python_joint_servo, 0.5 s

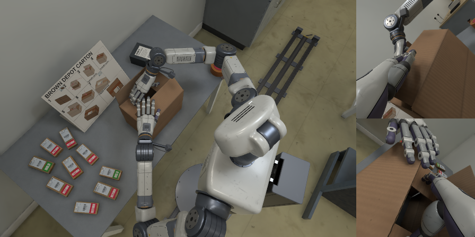R joints 49 57 -50 99 95 -68 -45, 520 -232 193, 1 2 -100, 26 96 2, 96, tips 15 -36 106, 21 129 107, 4 131 108, -13 131 104, -30 124 85. L joints 29 21 -54 116 35 -42 -8, 455 -111 200, 37 -44 -82, -24 81 -54, 30, tips 55 -104 74, 28 -143 98, 4 -154 101, -18 -145 97, -40 -124 83. Torso joints 754. Base. Camera 174 244 1227, 13 -37 -92, -92 -40 3
right.servo_j([0.858, 0.991, -0.877, 1.729, 1.666, -1.190, -0.784])
right.gripper.move(0.096)
right.move_thumb(0.015, -0.036, 0.106)
right.move_index(0.021, 0.129, 0.107)
right.move_middle(0.004, 0.131, 0.108)
right.move_ring(-0.013, 0.131, 0.104)
right.move_little(-0.030, 0.124, 0.085)
left.servo_j([0.503, 0.375, -0.949, 2.032, 0.608, -0.725, -0.138])
left.gripper.move(0.030)
left.move_thumb(0.055, -0.104, 0.074)
left.move_index(0.028, -0.143, 0.098)
left.move_middle(0.004, -0.154, 0.101)
left.move_ring(-0.018, -0.145, 0.097)
left.move_little(-0.040, -0.124, 0.083)
torso.move(0.754)
base.move(0.000, 0.000, 0.000)

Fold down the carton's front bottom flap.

right.servo_j([0.911, 1.010, -0.848, 1.739, 1.706, -1.263, -0.760])
right.move_thumb(0.016, -0.036, 0.105)
right.move_index(0.021, 0.130, 0.107)
right.move_middle(0.006, 0.130, 0.108)
right.move_little(-0.030, 0.125, 0.083)
left.servo_j([0.512, 0.369, -0.951, 2.017, 0.621, -0.743, -0.131])
left.gripper.move(0.027)
left.move_index(0.027, -0.144, 0.096)
left.move_middle(0.005, -0.147, 0.108)
left.move_ring(-0.018, -0.144, 0.098)
left.move_little(-0.040, -0.123, 0.084)
